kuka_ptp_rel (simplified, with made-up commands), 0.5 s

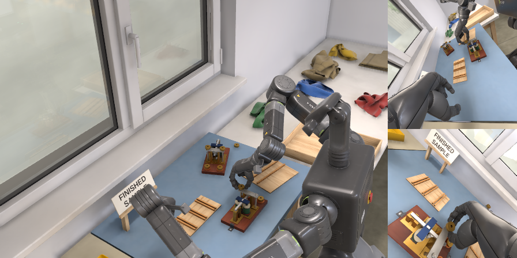R joints 121 17 -99 130 72 -86 111, 362 7 98, -1 0 -100, 100 6 -1, 16, tips 8 31 123, 23 64 125, 6 62 124, -10 41 57, -22 41 51. L joints 79 65 -36 85 111 -105 -48, 449 380 192, 0 -1 -100, -26 97 -1, 17, tips 15 -24 124, 15 -69 126, 7 -43 74, -10 -40 66, -21 -40 59. Torso joints 216. Base. Camera -118 1156 1167, 43 -72 -54, -87 -49 -4

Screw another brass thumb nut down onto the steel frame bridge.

R: PTP_REL {A1 5.61, A2 -15.87, A3 -6.00, A4 -19.75, A5 28.36, A6 -12.83, A7 41.86}
R: GRIP(0.0)
R: SET_thumb({thumb_x -3.4, thumb_y -4.6, thumb_z 1.7})
R: SET_index({index_x 0.7, index_y 0.4, index_z 0.3})
R: SET_middle({middle_x 0.3, middle_y 1.6, middle_z 1.4})
R: SET_ring({ring_x -0.9, ring_y 0.9, ring_z -0.9})
L: PTP_REL {A1 0.13, A2 -0.16, A3 -0.05, A4 -0.11, A5 -0.10, A6 -0.07, A7 0.05}
L: GRIP(16.9)
